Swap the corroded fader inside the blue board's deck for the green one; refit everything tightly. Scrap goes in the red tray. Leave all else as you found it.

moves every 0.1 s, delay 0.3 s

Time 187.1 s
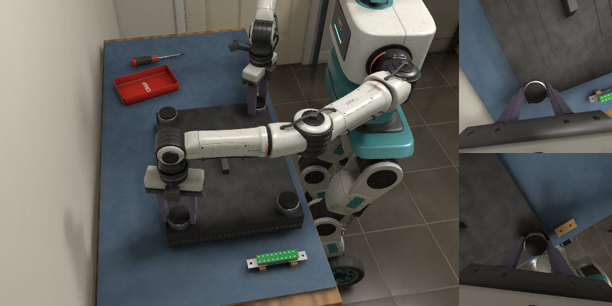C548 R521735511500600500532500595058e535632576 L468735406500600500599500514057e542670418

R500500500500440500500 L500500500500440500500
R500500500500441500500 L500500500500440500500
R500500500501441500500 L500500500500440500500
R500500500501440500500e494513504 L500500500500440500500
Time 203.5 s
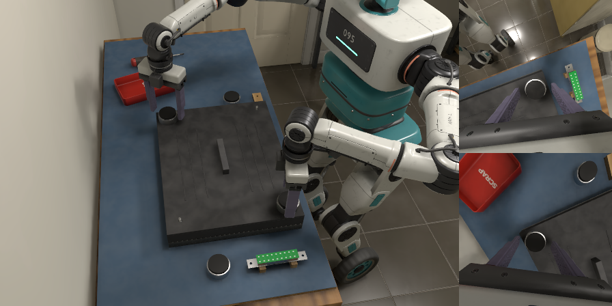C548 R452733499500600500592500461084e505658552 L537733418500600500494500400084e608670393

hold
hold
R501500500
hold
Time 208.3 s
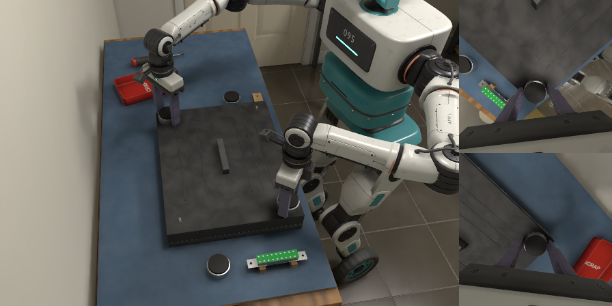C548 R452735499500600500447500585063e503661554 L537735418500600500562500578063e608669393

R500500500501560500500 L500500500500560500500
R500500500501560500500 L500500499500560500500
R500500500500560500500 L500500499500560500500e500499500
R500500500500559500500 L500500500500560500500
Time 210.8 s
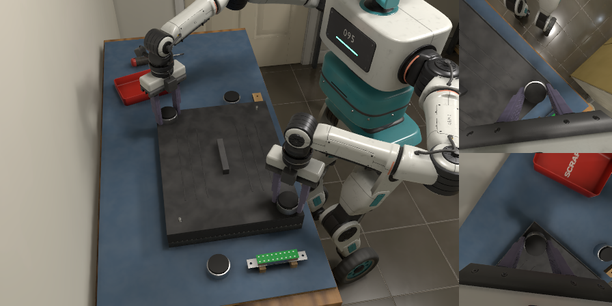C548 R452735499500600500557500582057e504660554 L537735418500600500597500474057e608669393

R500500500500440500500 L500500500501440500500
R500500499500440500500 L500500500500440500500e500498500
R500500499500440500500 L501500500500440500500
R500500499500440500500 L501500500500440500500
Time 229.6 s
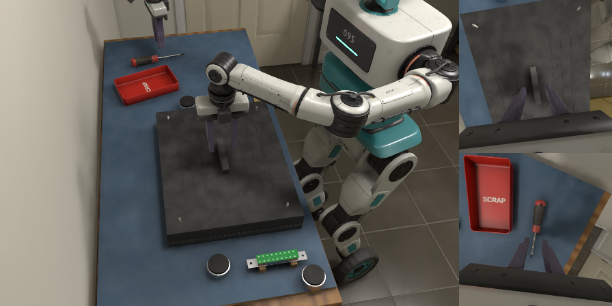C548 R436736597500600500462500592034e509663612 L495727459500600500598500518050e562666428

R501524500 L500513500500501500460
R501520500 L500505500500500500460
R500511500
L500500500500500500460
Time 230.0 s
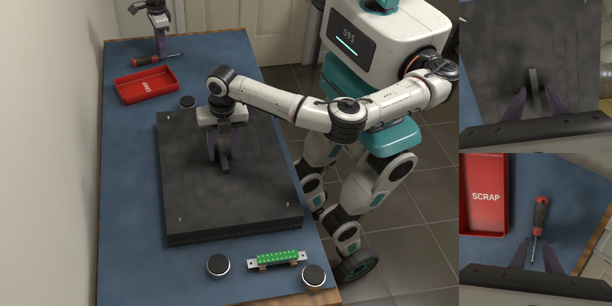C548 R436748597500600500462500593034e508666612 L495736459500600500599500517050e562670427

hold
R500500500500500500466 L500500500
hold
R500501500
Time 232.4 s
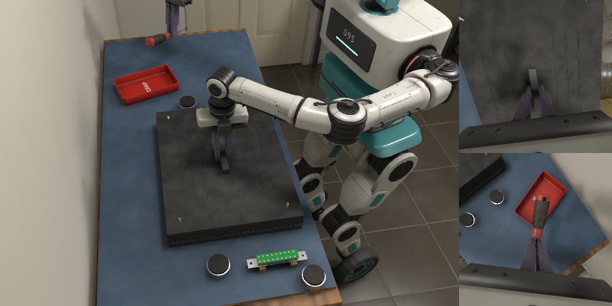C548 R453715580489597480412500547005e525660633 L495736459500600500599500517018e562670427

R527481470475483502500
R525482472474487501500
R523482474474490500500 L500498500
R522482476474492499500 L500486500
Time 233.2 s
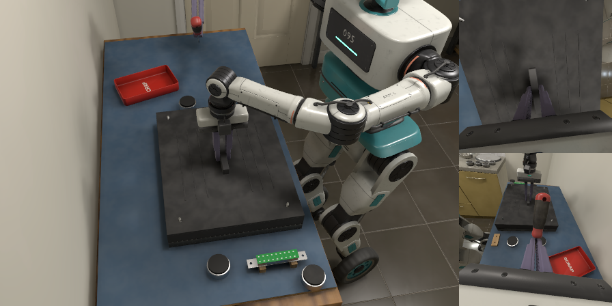C548 R476699554504560420400500496005e540673644 L495734459501600500599499517018e562668427

R520481483475494497500 L495479530
R517484486479495497500 L494490539501500501500
R513488489484497497500 L493493541501500501500
R508492494491498499500 L493495541502501501500
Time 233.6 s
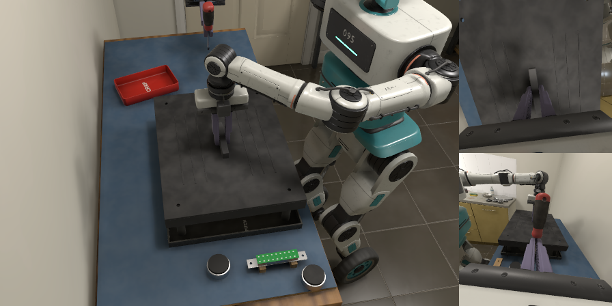C548 R485691546512525404401500487005e543675646 L494720464501600501598499517018e560662433

R504497498497499500500 L493496540
L494500538
L495506535501500501500
L497515521
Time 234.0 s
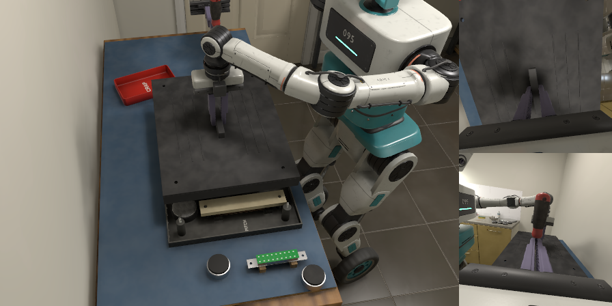C548 R489686542517506402401500483005e543675646 L491719482500600502599500517018e555661445

R501499500 L499521507
L500521499
L501515499
L501506500
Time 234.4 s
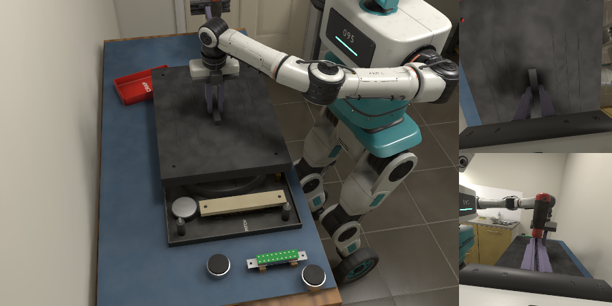C548 R489687542517506402401500483005e543675646 L488725494499600503599500517018e553665452

L501504500500500500526
hold
L501500500
hold
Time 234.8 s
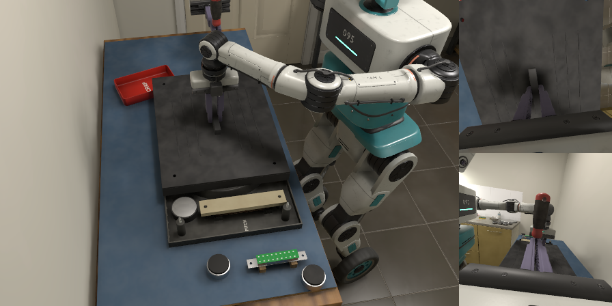C548 R490686542517506402401500483005e543675646 L488732493499600503599500517018e553668452

hold
hold
hold
L501485499500501500500
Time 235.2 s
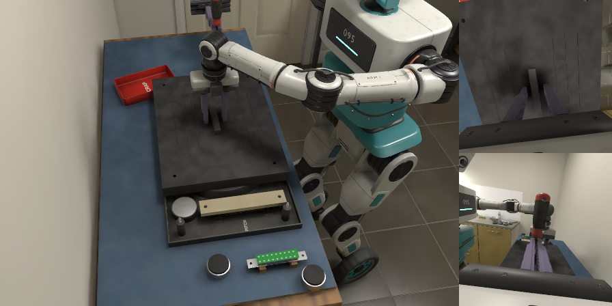C548 R490686542517506402401500483005e543675646 L488732493499600503599500517044e553668451

L501470495500504500524
L504468480499514500500
L509477464499525500500
L512491454500531500500
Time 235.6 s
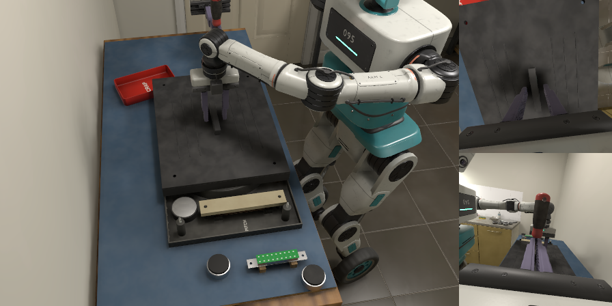C548 R490686542517506402401500483005e543675646 L489725493499600503599500514044e553665451

L514503450499532499500
L515508449499532499500
L515508450499532500500
L515508449499532500500
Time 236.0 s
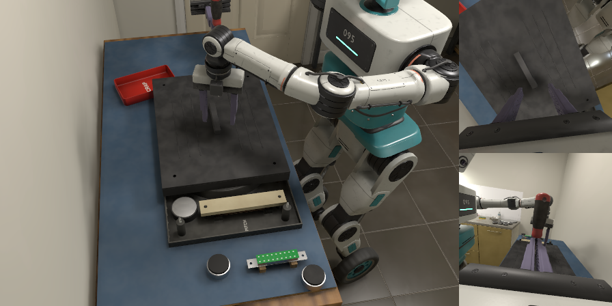C548 R490686542517506402401500483005e543675646 L493720474500600502596501473068e558663436

L515508449499532500500
L515509450499531500500
L515509450499531500500
L515508450499532500500
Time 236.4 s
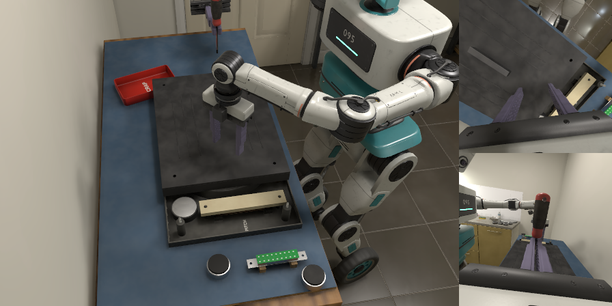C548 R490686542517506402401500483005e543675646 L500724452500600501573501431068e567666420

L514507452499531500500
L511506461500525500500
L508505473500517500500
L504502485499509500500
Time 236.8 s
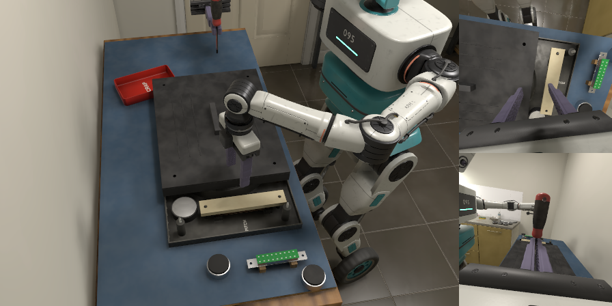C548 R490686542517506402401500483005e543675646 L506728431500600500534500406068e578668409

L502500494499504500500
hold
hold
hold
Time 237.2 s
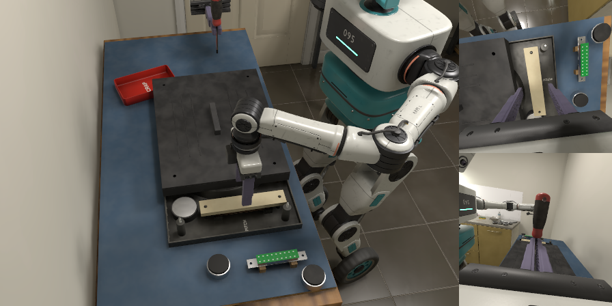C548 R490686542517506402401500483005e543675646 L508729423500600500517500401068e581669406

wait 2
L499514500
L499528501
L500532501
L500526500
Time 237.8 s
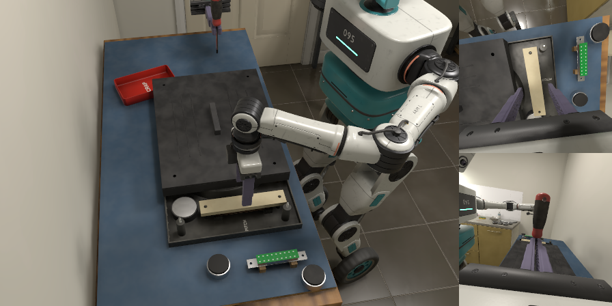C548 R490686542517506402401500483005e543675646 L508731423500600500517500401068e581670406

L500515500
L500505500
hold
L500500500500500500462
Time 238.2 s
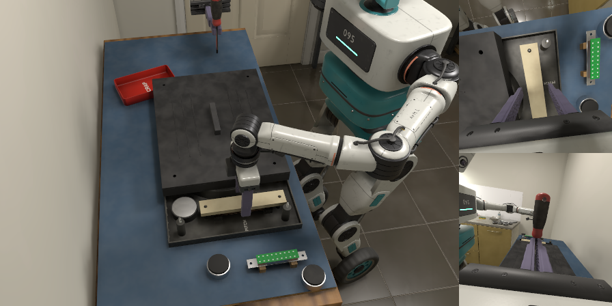C548 R490686542517506402401500483005e543675646 L508742423500600500517500401068e581675406

hold
L500501500
hold
hold
hold
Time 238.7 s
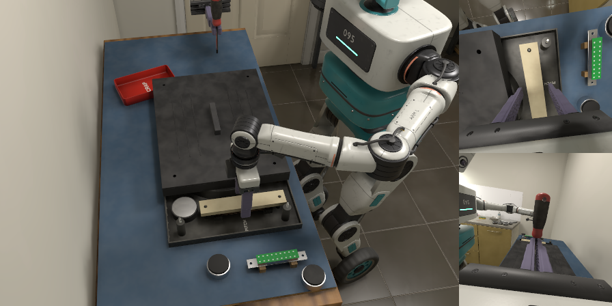C548 R490686542517506402401500483005e543675646 L508742423500600500517500401053e581675406

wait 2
L500489500
L500478501
L499468506
L497466514e493481506
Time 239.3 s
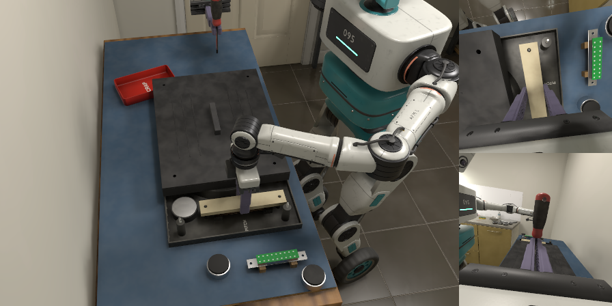C548 R490686542517506402401500483005e543675646 L508742423500600500517500401041e581674406

L494477529
L492492543
L492500548
L493502544
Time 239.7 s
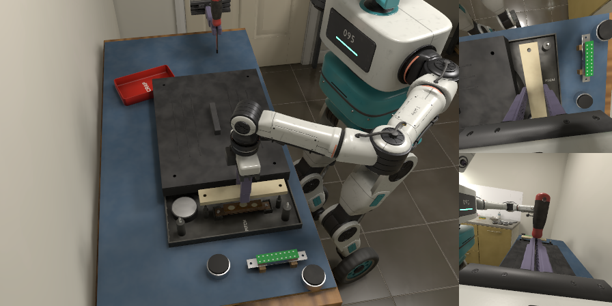C548 R490686542517506402401500483005e543676646 L507729427500600500517500401041e579668408

L495509530
L497514516
L499511506
L500505501500500500520
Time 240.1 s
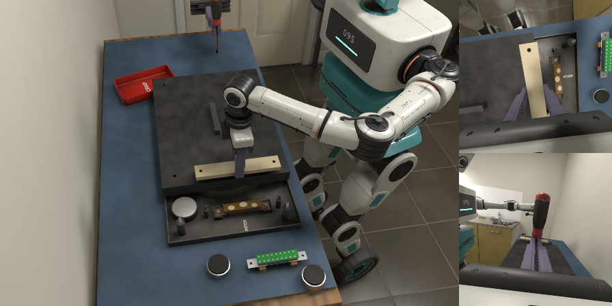C548 R490686542517506402401500483005e543676646 L504730446500600500517500401041e571669415

L500502500
hold
hold
hold
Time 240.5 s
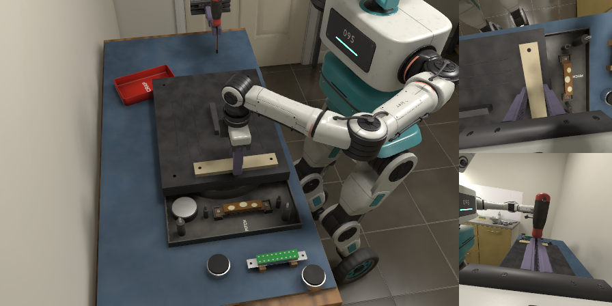C548 R490686542517506402401500483005e543676646 L504734449500600500517500401041e571670416

hold
hold
hold
L501485500500495500493
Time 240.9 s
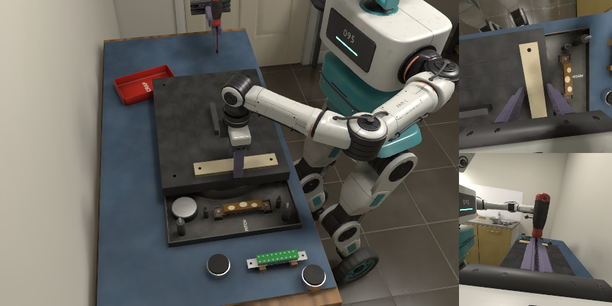C548 R490686542517506402401500483005e543676646 L504734449500600500517500401061e571670416

L501471499500487500500
L501471499500470500500
L501480499500454500500
L500484499500446500500
L501485499501444500500
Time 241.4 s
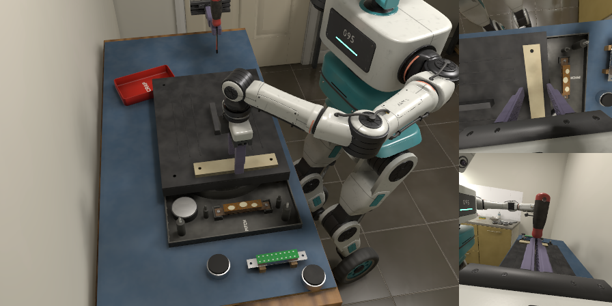C548 R490686542517506402401500483005e543676646 L504726449500600500531500405061e571666416

L501485499500444500500
L501485498500445500500
L501485499500445500500e502488501
R500500498 L501485498500444500500e502487501
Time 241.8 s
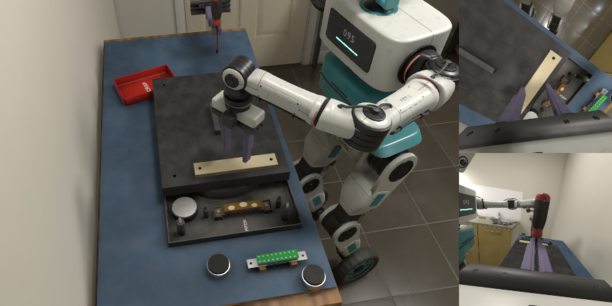C548 R490686542517506402401500483005e543676646 L504719448500600500590500457054e571662416

R502501489 L501485498500444500500
R504504477 L501486499500445500500
R507506464 L501486499500445500500
R508507455 L501485499500444500500
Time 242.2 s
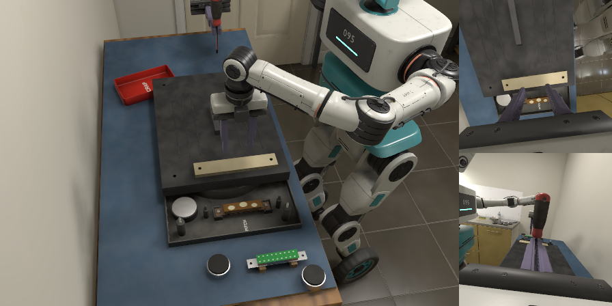C548 R490686541517506402401500483005e542675646 L505712448500600500593500538054e572657417

R509508452 L502485498500444500500
R509508452 L502485498500444500500
R509508452e472490477 L501486498500444500500
R508508451 L500485499500445500500
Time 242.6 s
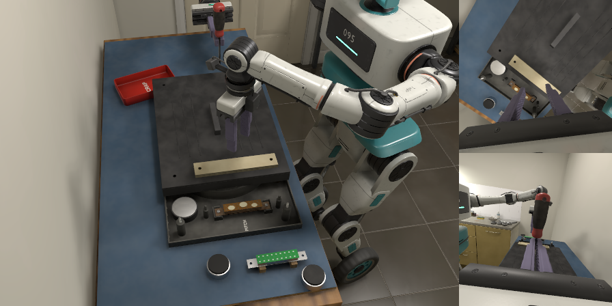C548 R493689525517506402402500483005e534672641 L505706447500600500535500594054e572653418

R508507451 L501485499500445500500
R509508451 L501485499500445500500e504486503
R509508452 L502486499500444500500
R508508452 L501485498500445500500
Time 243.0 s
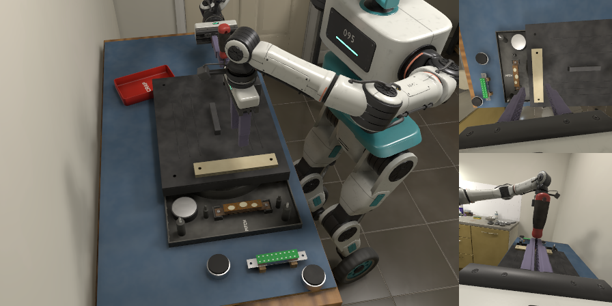C548 R496693504517506402402500483005e521669630 L506700446500600500454500589054e573649419

R507507451e475509462 L501486498500448500500
R508507451e477511461 L501488499500454500500
R508506451e481513460 L501491499500467500500
R508504452e484515461 L500495500500481500500
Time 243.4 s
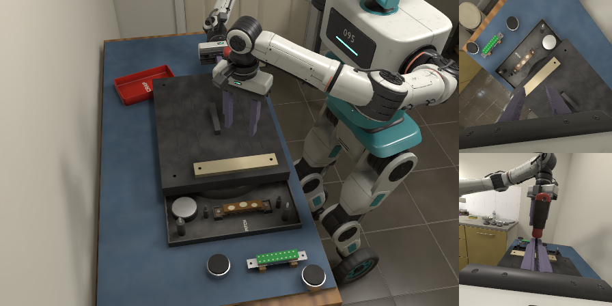C548 R500696483518506402402500482005e510671615 L506693446500600500404500526054e575643420

R507501457e488514464 L500498500500491500500
R505500465e492512471
R502499480e496506483
R501500493e498501492
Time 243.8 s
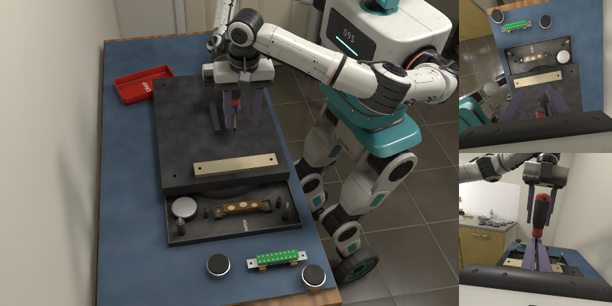C548 R504699462518506402402500482005e502677598 L506690446500600500401500484054e575641421

R499499499
R500499500499500500500
hold
hold
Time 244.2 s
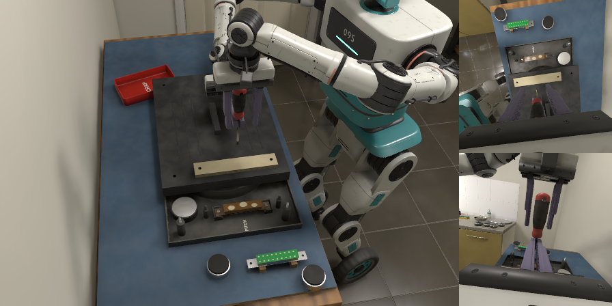C548 R505699454517506402401500483005e501678593 L506690445500600500402500483054e575642421

hold
R501500490
R503500480
R505500475
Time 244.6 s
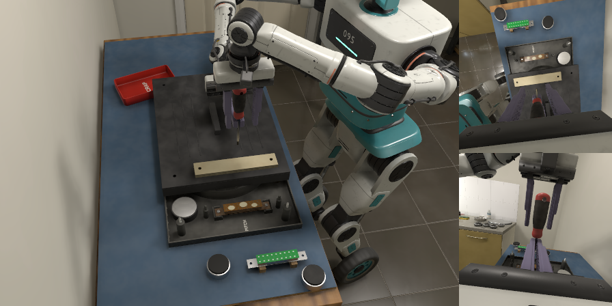C548 R505699454517505402401500483005e501679593 L506690446500600500401500483054e575642421

R504500477 L500500500500500500464
R502500486
R501500495
hold
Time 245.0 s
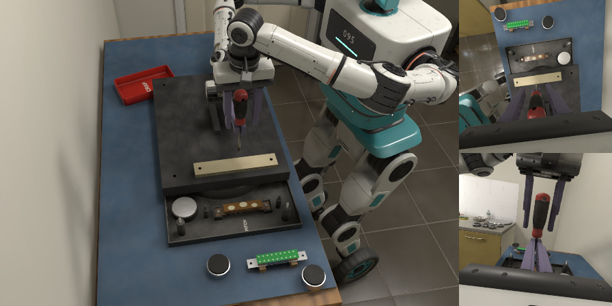C548 R507699446517505402402500483005e500681585 L506690445500600500401500483054e575642421

hold
R500499500
hold
hold
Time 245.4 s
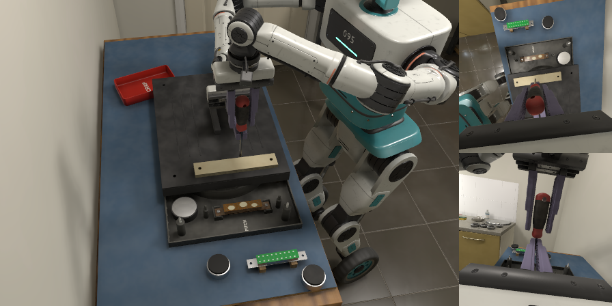C548 R507699443517505402401500483005e500681584 L506690446500600500401500483033e575642421

hold
R500500500500500500527
hold
hold
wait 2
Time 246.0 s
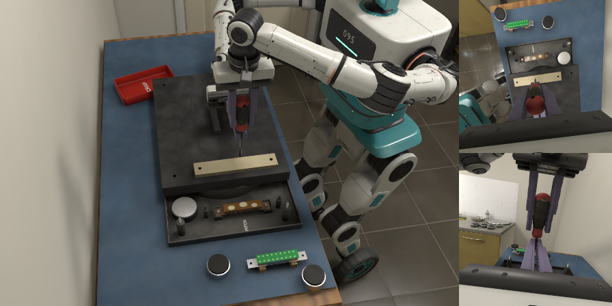C548 R507699443517505402401500483005e500681583 L506690446500600500401500483033e575642421

hold
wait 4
R499500507 L500500497500509500500
R497500520 L501500493500523500500
R494500533 L501500489500537500500
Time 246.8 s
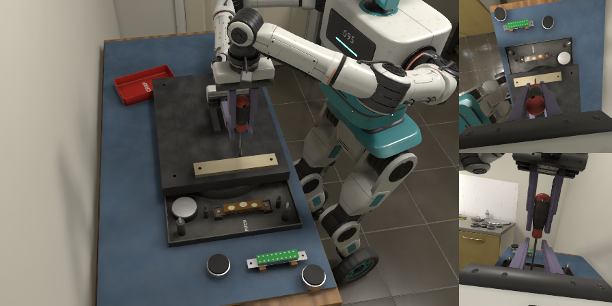C548 R507699443517505402401500483032e500681583 L506690446500600500401500483033e575642421

R493500542e507489537 L501501487500546500500
R492500547e510487540 L500503486500551500500
R492499549e513487541 L498505486500553500500
R493500544e514489537 L496506487499553500500
